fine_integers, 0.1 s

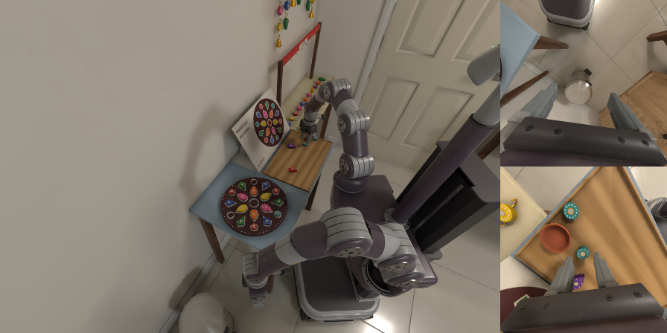R 147 -618 60, 1 0 -100, -48 88 -1, 38. L 466 194 134, 0 0 -100, 0 100 0, 94. Base. Camera 455 405 1030, 2 -65 -76, -100 2 -5
14652,-61804,5999,-7806,30335,-51,3771,46620,19379,13417,-2,-31397,-29,9400,0,0,0

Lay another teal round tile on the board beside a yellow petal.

14498,-62126,5829,-7813,30395,-159,3771,46634,19415,13397,0,-31405,-10,9400,12,4,5
